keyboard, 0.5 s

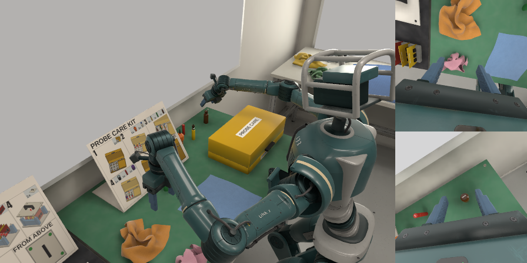R 54 818 1495, -35 79 50, 82 -1 57, 59. L -103 705 685, -1 100 0, 59 1 81, 69. Base. Camera 1753, 0 56 83, 100 0 0

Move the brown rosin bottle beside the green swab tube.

R> a4 f36 w8
